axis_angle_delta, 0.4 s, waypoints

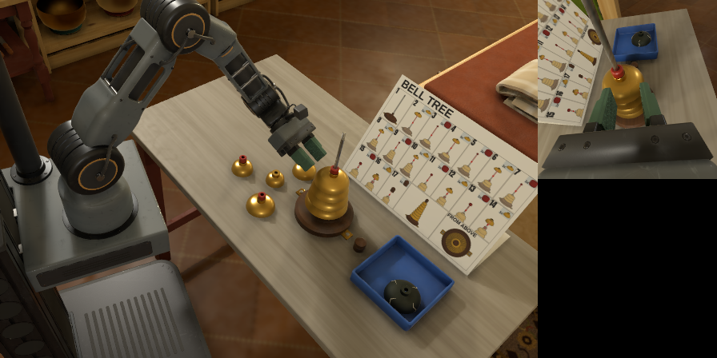R 542 -65 910, 38 -82 -43, -91 -42 0, 36. Base. Camera 54 -736 1734, 33 58 -74, 91 -41 8

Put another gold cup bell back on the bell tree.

position: -11.7 9.1 -6.8; rotation: -0.01 0.14 -0.99 2.2
base: 0.0 0.0 0.0
